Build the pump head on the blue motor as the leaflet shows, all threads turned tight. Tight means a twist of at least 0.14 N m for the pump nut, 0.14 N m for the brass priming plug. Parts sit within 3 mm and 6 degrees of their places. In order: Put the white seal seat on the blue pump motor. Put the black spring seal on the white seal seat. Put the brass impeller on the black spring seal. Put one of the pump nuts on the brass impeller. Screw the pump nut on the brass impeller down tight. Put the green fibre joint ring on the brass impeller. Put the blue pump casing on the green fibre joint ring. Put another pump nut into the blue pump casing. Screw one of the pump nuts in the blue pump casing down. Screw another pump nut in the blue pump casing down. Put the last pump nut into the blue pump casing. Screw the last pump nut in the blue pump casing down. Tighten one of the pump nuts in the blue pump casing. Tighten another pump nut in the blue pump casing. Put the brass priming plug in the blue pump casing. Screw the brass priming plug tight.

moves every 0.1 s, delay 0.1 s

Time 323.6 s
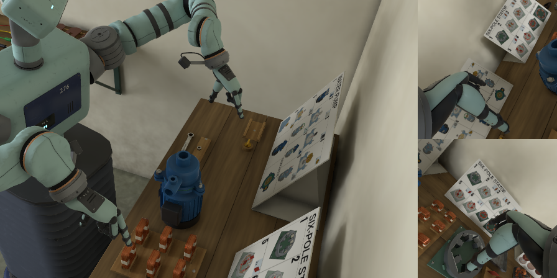C541 R462665368500600500592500461061t513489603i513589604m505536562e373636348 L521665469500600500423500563060t513510603i512411604m505463562e496634558

L490505519500516500500t500489497i500511496
L481509535500517500500t500488491i500512491
L478515541500517500500t500489488i500511487
L479520540500516501500t501490489i501510490
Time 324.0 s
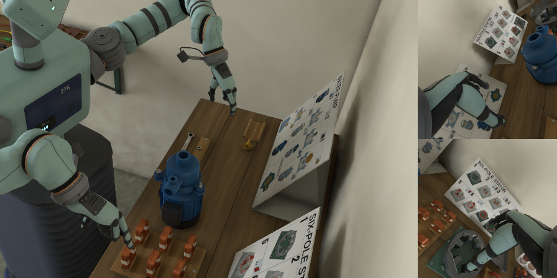C541 R462666368500600500592500461061t513489603i513589604m505536562e373636348 L516669479501600500441500581039t513496600i512426599m505463562e485635572

L482527534500516501500t501489493i501510495
L486534528501517501500t501489497i501510499
L489539521501517501500t500493499i500505500
L492542515500516501500i501505500
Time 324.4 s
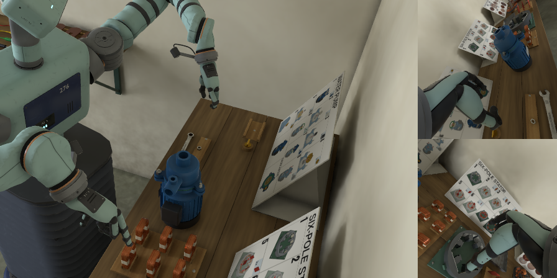C541 R462665368500600500592500461061t513489603i513589604m505536562e373636348 L509683493501600500463500593020t514484591i514439592m505463562e472633582

L494544510500516501500
L496545506500517500500
L498545503500517500500t500499500
L499544501501517500500t501498500
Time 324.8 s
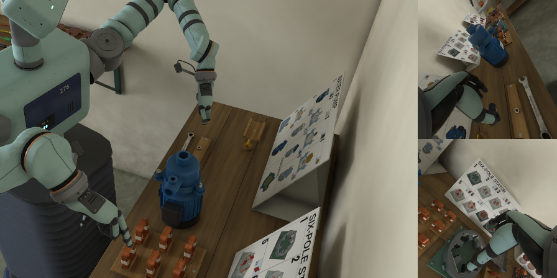C541 R462665368500600500592500461061t513489603i513589604m505536562e373636348 L507703496500600499487501599017t514482591i514442592m505463562e476637581

L499542500501517499500t500501500i500501500
L498536500500515499500t500499499i500503499m500500499
L498524501500509500500t500499500i499500500m500500501
L499511501i500499500m500500501
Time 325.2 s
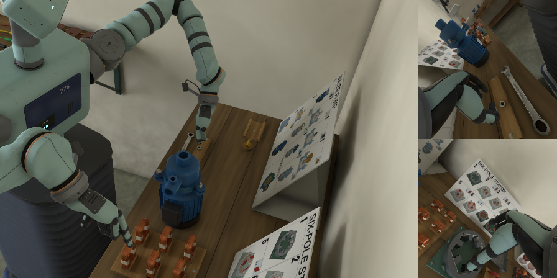C541 R462665368500600500592500461061t513489603i513589604m505536562e373636348 L507721496500600500511500599015t514481591i514443591m505463562e483645577

L499504501t500499500m500500501
hold
L499499500
hold
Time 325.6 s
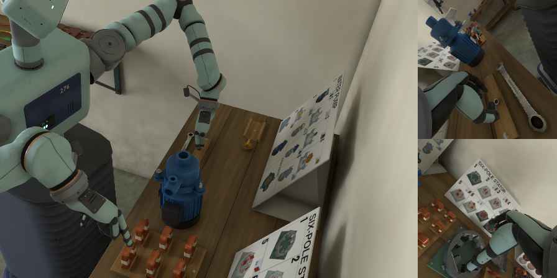C541 R462665368500600500592500461061t513489603i513589604m505536562e373636348 L507724496500600500512500599014t514479591i514442592m505463563e484645577

hold
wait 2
Le499507503
Le498512505
Le498514505
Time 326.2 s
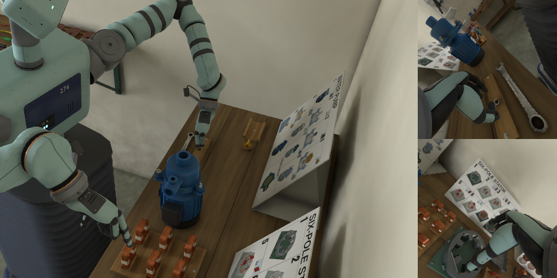C541 R462665368500600500592500461061t513489603i513589604m505536562e373636348 L507724496500600500511500599014t514479590i514442592m505463563e483648578

Le498514505
L499499500e497518506
Le496522507
Le496525506
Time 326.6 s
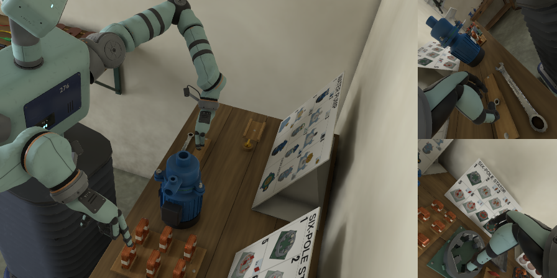C541 R462666368500600500592500461061t513489603i513589604m505536562e373636348 L507724496499600500511500599014t514479590i514442592m505463563e482655581

Le495531505
Le493538505
L499498500e492542503
Le491547499
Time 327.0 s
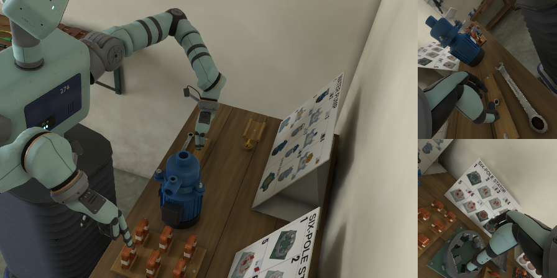C541 R462665368500600500592500461061t513489603i513589604m505536562e373636348 L507723496499600500511500599014t514479590i514442592m505463563e478671583

Le491550494
Le490550489
Le490550484
L499498499e490548479
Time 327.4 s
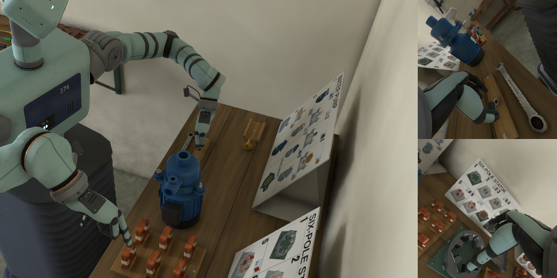C541 R462665368500600500592500461061t513489603i513589604m505536562e373636348 L507724497499600499511501599014t514479590i514442592m505463563e473693579

Le491546475
L499498499501496499500e491533480
L499498499501488499500
L498499499500483500500
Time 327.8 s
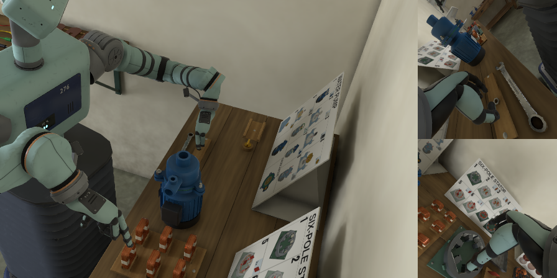C541 R462665368500600500592500461061t513489603i513589604m505536562e373635348 L508724497500600500506500600014t514479590i514442592m505463563e468707572

L498500500500483500500e491507501
L499499500500483499500
L499499500500482499500
L499499500500482500500
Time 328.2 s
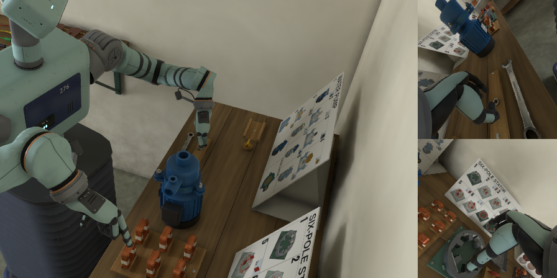C541 R462665368500600500592500461061t513489603i513589604m505536562e373636348 L507724497500600500478500598014t514479590i514442592m505463563e464709573

L499500500500482500500
L499500500500482499500e493507498
L499499500500483499500
L499499500500483500500
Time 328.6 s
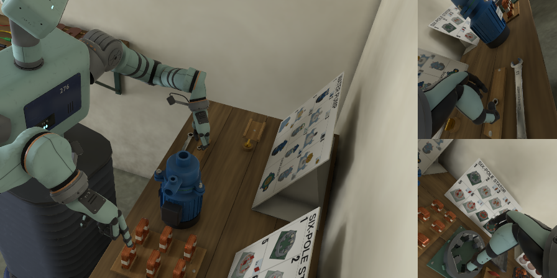C541 R462665368500600500592500461061t513489603i513589604m505536562e373636348 L507724496500600500452500588014t514479590i514442592m505463563e461711573

L499500501500482500500
L498500501500482500500e497506496
L499499501500482499500
L499499500500482499500
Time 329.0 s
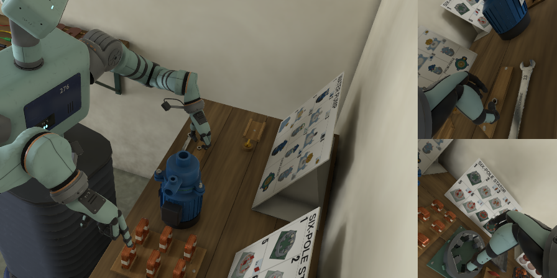C541 R462665368500600500592500461061t513489603i513589604m505536562e373636348 L507725497500600500430500571014t514479590i514442592m505463563e460713572

L499499500500483500500
L499499500500483500500
L499499501500482499500
L499500501500482499500e502508488
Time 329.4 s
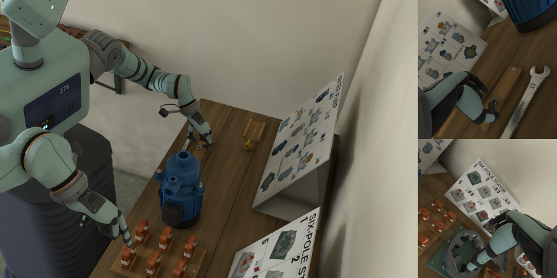C541 R462665368500600500592500461061t513489603i513589604m505536562e373636348 L507725497500600500413500549014t514479590i514442592m505463563e462714569

L499500500500482500500
L499499500500482500500
L499500501500482500500
L499500500500483500500
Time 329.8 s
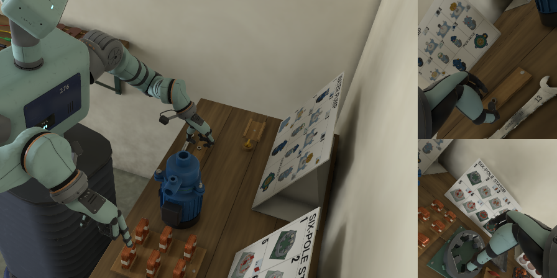C541 R462665368500600500592500461061t513489603i513589604m505536562e373636348 L507726497500600500403500523014t514479590i514442592m505463563e463718563

L499499500500483500500
L499499501500482500500
L499500501500482500500e489522464
L501498499500482499500e469535438
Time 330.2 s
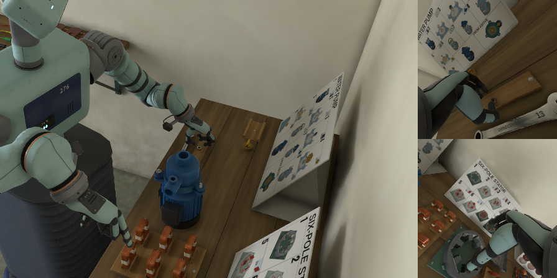C541 R462665368500600500592500461061t513489603i513589604m505536562e373636348 L507726497500600500400500496014t514479590i514442592m505463563e461725551

L500499500501482499500e455535420
L497501501501482500500e463520431
L497501500501482500500
L499500501501482500500
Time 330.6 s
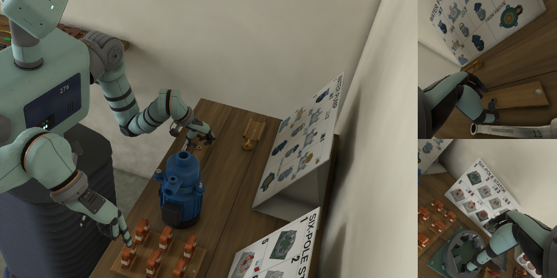C541 R462666367500600500592500461061t513489603i513589604m505536562e373636348 L507726497500600499405500469014t514479590i514442592m505463563e446736523

L500500502501482500500
L499501501501482500500
L499500501501482499500
L499500501501482499500
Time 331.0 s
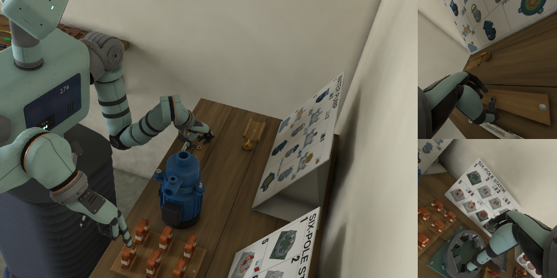C541 R462665368500600500592500461061t513489603i513589604m505536562e373636348 L507727497499600500417500444014t514479590i514442592m505463563e442735510

L499500501500484500500
L500499501500489500500
L500499501
hold
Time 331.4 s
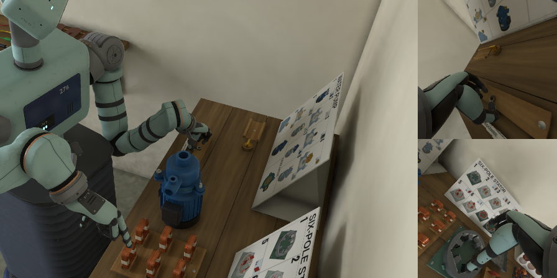C541 R462666367500600500592500461061t513489603i513589604m505536562e373636348 L507727497500600500431500428014t514479590i514442592m505463563e441733503

L499499501500500500500
hold
hold
L500499501
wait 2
L501499502
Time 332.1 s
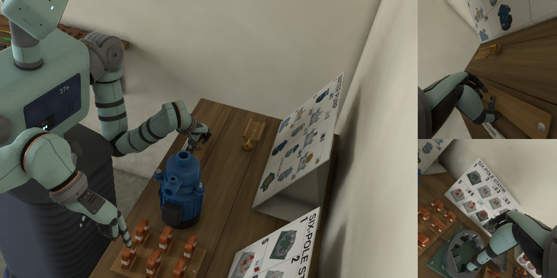C541 R462665368500600500592500461061t513489603i513589604m505536562e373636348 L507727497500600501431500428014t514479590i514442592m505463563e441733503

hold
hold
L499499501500501500500
L499499501500508500500
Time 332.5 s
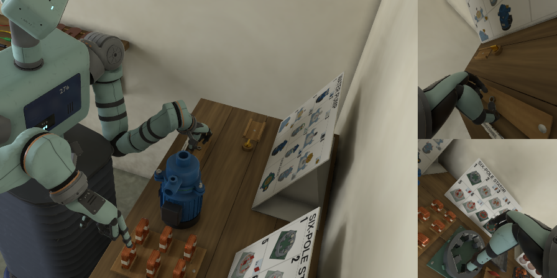C541 R462665368500600500592500461061t513489603i513589604m505536562e373636348 L507727497500600501430500428014t514479590i514442592m505463563e441733504

L500498501500515500500
L500498502500517500500e506504524
L500498502499517500500
L500498501499518500500
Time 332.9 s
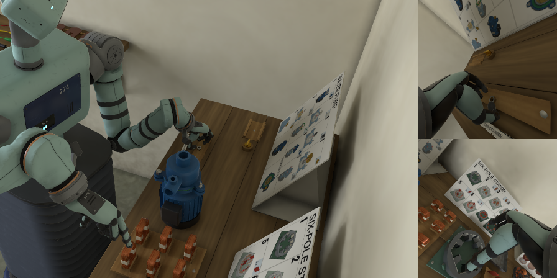C541 R462665368500600500592500461061t513489603i513589604m505536562e373636348 L507727497500600501415500448014t514479590i514442592m505463563e443735513

L499498501500518500500e508502526
L499498501500518500500
L500497501499518501500
L500497501499517501500e509497525
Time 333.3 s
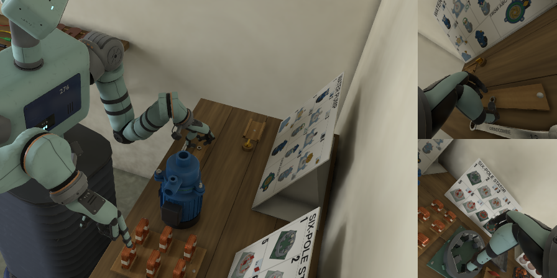C541 R462665368500600500592500461061t513489603i513589604m505536562e373636348 L507726497500600501404500474014t514479590i514442592m505463563e446736524

L500498501500517500500
L500498501499518500500
L499498501499518500500
L500498501500518500500
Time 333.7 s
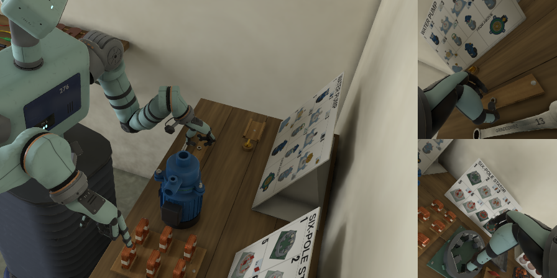C541 R462665368500600500592500461061t513489603i513589604m505536562e373636348 L507726497500600501400500501014t514479590i514442592m505463563e450733538

L500497501499517501500
L500497501499517501500
L500497501500518500500
L499497501500518500500
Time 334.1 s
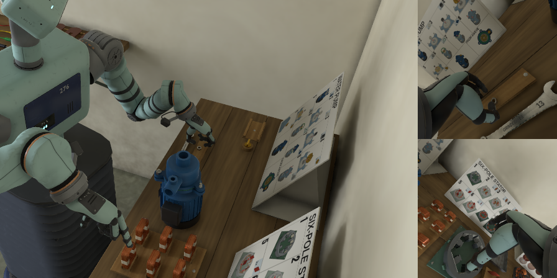C541 R462665368500600500592500461061t513489603i513589604m505536562e373636348 L507725497500600501404500528014t514479590i514442592m505463563e453729549

L499498501499517500500
L500498500499518500500
L500497500499518500500
L499498501499517500500
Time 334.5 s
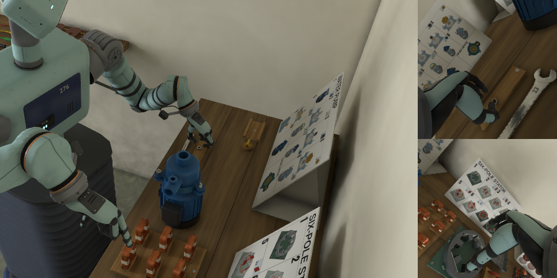C541 R462665368500600500592500461061t513489603i513589604m505536562e373636348 L508725497500600500415500553014t514479590i514442592m505463563e454726556

L499498501500517500500
L500497500500518500500
L500498500500518501500
L500498500500518501500e506496504
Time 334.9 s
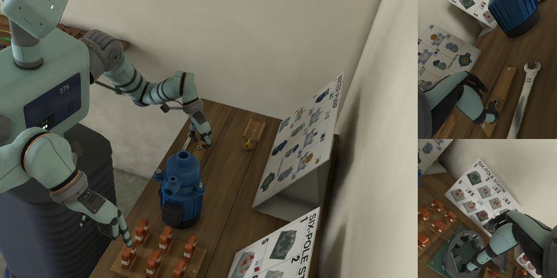C541 R462665368500600500592500461061t513489603i513589604m505536562e373636348 L508724497500600500433500574014t514479590i514442592m505463563e456723561

L499497500499516500500
L499497501499509500500
L499498501500503500500
L499498500
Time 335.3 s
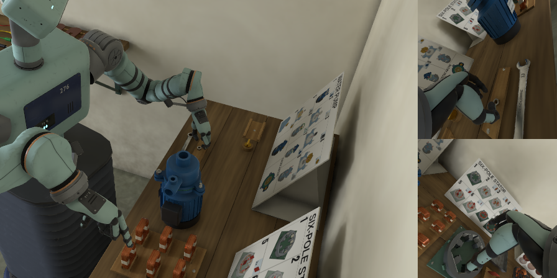C541 R462665368500600500592500461061t513489603i513589604m505536562e373636348 L508724497500600500446500584014t514479590i514442592m505463563e457722562

L499497500
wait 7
L499499500
hold
L499498500
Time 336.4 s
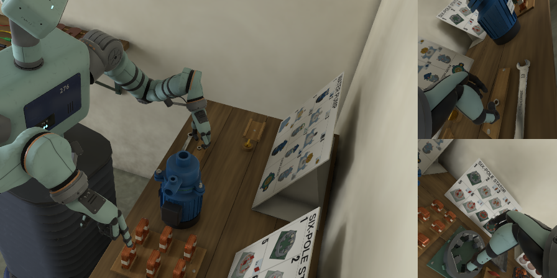C541 R462665368500600500592500461061t513489603i513589604m505536562e373636348 L507724496500600500445500584014t514479590i514442592m505463563e457722562

hold
hold
L500510500501502500500
L500521500501504500500e485512490
L500517501e486511490
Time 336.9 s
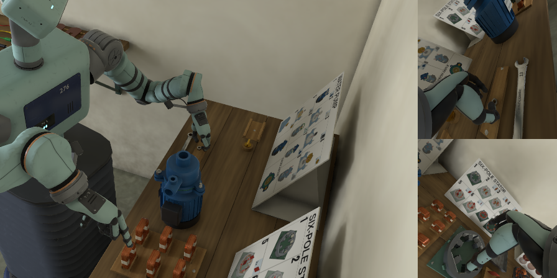C541 R462665368500600500592500461061t513489603i513589604m505536562e373636348 L508728496500600500448499585014t514479590i514442592m505463563e454724560

L499508501
hold
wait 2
Lt501495500i500504501
hold
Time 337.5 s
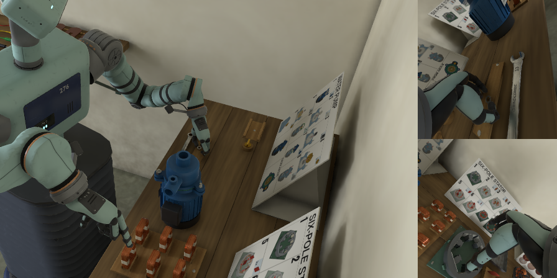C541 R462665368500600500592500461061t513489603i513589604m505536562e373636348 L508731496500600500448500586014t514479590i514442591m505463563e453726558

Li500504501
L500500501i500505500
Lt500499500i501505500
Lt500499500
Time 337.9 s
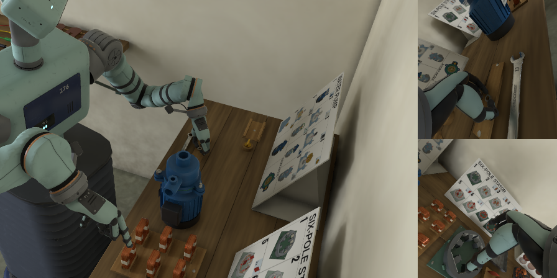C541 R462665368500600500592500461061t513489603i513589604m505536562e373636348 L508731496500600500448500586006t515474591i515447591m505463563e453726558

Lt500498500i501504501
Lt500497500i500504501
Lt500500499i500501499m500500499
L499500501t500498498i500502498m500500497
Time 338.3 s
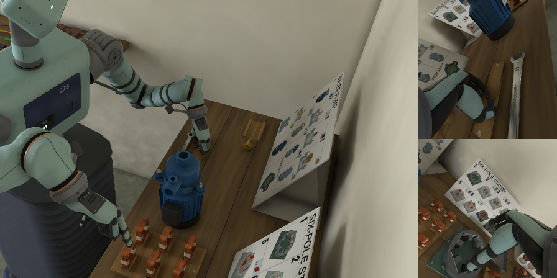C541 R462665368500600500592500461061t513489603i513589604m505536562e373636348 L508731496500600500448500586004t515473591i515451592m505463563e453725558

hold
Lt500496499i500504500m500500497
Lm500500497
hold
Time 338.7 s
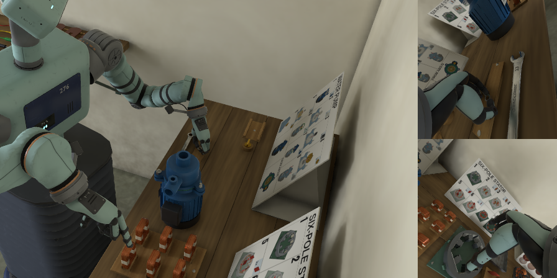C541 R462665368500600500592500461061t513489603i513589604m505536562e373636348 L508731496500600500448500586003t515473590i515451591m505463559e453725558

Li501503499m500500497
L499498501
L499495501
L499492501m500499498
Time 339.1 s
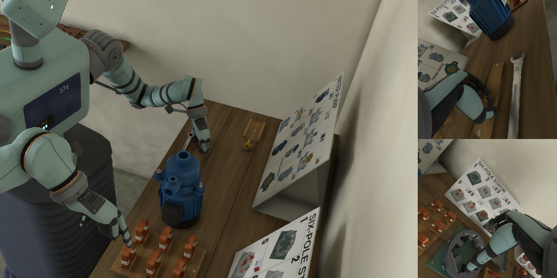C541 R462665368500600500592500461061t513489603i513589604m505536562e373636348 L508730496500600501448499586003t514473590i516451592m505463556e453725559

L499489501
L500487500
L500485500
L499475500
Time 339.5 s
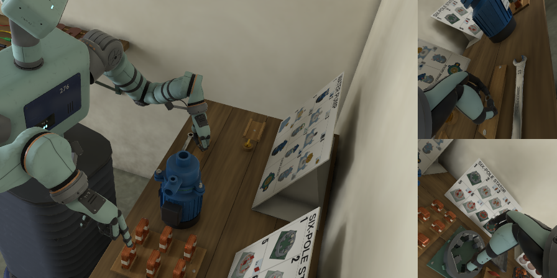C541 R462665368500600500592500461061t513489603i513589604m505536562e373636348 L508726496500600501448499586004t514473590i516451592m505462554e458722561

L499458501e533474513
L500447501e541462515
L500444500t501496498i500504498e542453516
L499444500499504500500e538450513
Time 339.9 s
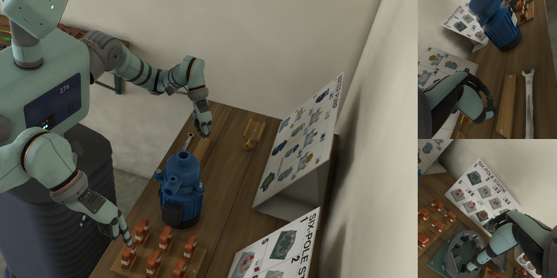C541 R462665368500600500592500461061t513489603i513589604m505536562e373635348 L508707496500600501448499586004t514473590i516451592m505462554e474705568

L499444501499510500500e532451508
L499443500500515501500e529452502
L499443498500516501500e527452496
L499449492499516500500
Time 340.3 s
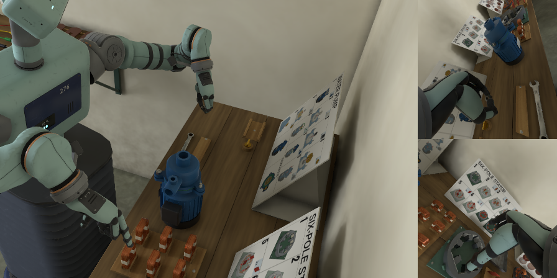C541 R462665368500600500592500461061t513489603i513589604m505536562e373635348 L508683496500600501463499593003t515473590i515451591m505462554e487683570

L499459484499516500500
L499471472499515500500
L499483458499515500500e528488458
L498491448499516500500e528498446
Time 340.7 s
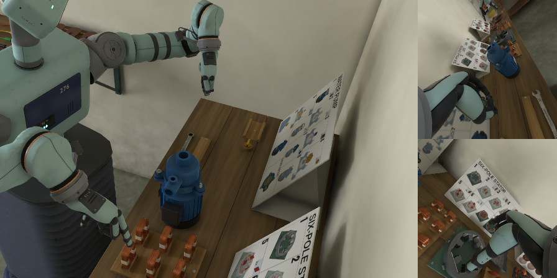C541 R462665368500600500592500461061t513489603i513589604m505536562e373636348 L508667486500600501487499599003t515473590i515451591m505462554e498671559

L498496444499516500500e524502442
L497498444499516500500e518504441
L496499445499516499500e513505439
L496499445499515499500e507504439
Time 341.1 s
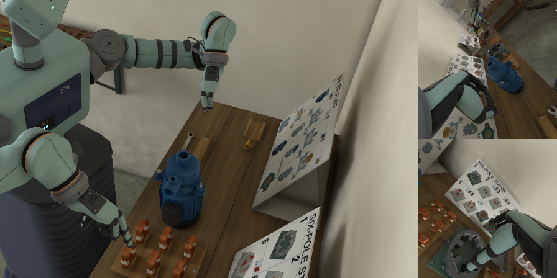C541 R462665368500600500592500461061t513489603i513589604m505536562e373636348 L508665462499600501512499599003t515473590i515451591m505462554e507671534

L497500445499515500500e502503440
L497501445498516500500e497502440
L497505446498516499500e492502442
L498511452499515499500e489505449
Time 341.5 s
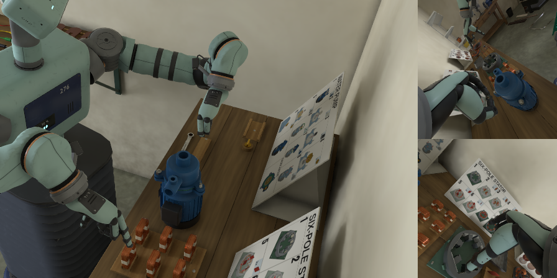C541 R462665368500600500592500461061t513489603i513589604m505536562e373635348 L507666438499600501535500594003t515473590i515451591m505462554e507670508

L497520464499515499500e487511460
L497529477499512499500
L498535489
L499531497
